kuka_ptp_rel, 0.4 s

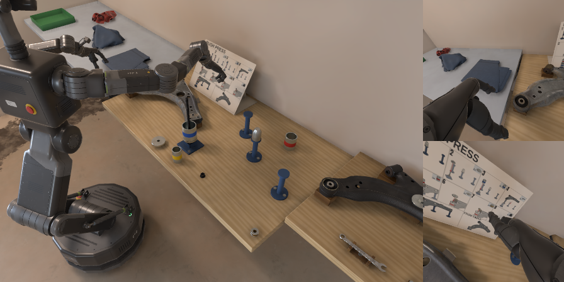R joints 76 51 -73 53 -120 70 -133, 595 -520 951, -12 12 -98, 72 -67 -17, 0, tips 65 95 80, 23 80 105, 4 84 111, -14 78 106, -32 69 91. L joints 61 44 -68 114 38 -70 90, 509 107 972, 10 -41 -91, -97 -24 0, 87, tips 15 5 124, 23 -94 128, 6 -99 125, -10 -40 66, -21 -39 59. Torso joints 337. Base. Camera -711 -1048 1833, 68 28 -68, 37 -93 -1

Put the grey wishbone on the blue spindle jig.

R: PTP_REL {A1 -3.97, A2 -2.16, A3 -1.44, A4 2.99, A5 -2.38, A6 -2.35, A7 6.98}
L: PTP_REL {A1 -2.46, A2 -7.52, A3 -2.11, A4 -9.38, A5 -5.36, A6 3.65, A7 -0.09}
L: GRIP(86.8)
